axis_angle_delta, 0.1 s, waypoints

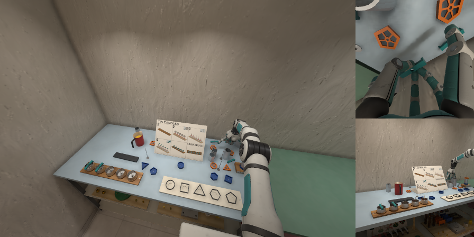R 841 -108 913, 24 2 -97, 97 3 24, 12, tips 0 -14 147, 94 -30 143, 8 11 146, -8 12 146, -95 -31 142. Base. Camera 30 203 1709, 79 16 -59, 19 -98 0

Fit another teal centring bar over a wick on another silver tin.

position: -1.6 1.7 3.6; rotation: -0.17 -0.54 0.83 5.4; gripper: 0.0; thumb: 0.0 0.9 -0.4; index: -0.4 0.1 0.2; middle: -0.3 -0.6 -0.3; ring: 0.4 -0.6 -0.4; little: 0.5 0.2 0.3
base: 0.0 0.0 0.0
